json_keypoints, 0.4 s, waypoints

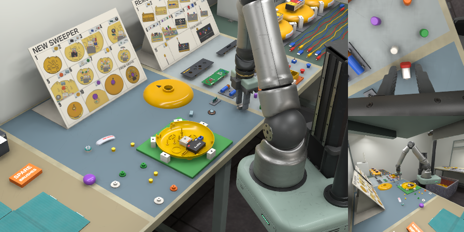R -72 -428 22, 0 0 -100, -9 100 0, 32. Base. Camera 764 989 1112, -30 -76 -58, -93 37 0
{"arm": {"points": [-71.7, -427.5, 141.5, -69.3, -453.6, 21.5, -74.1, -401.4, 21.5]}, "base": [0.0, 0.0, 0.000]}

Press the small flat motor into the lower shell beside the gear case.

{"arm": {"points": [-71.8, -427.4, 136.9, -69.3, -453.7, 16.9, -74.1, -401.5, 16.8]}}
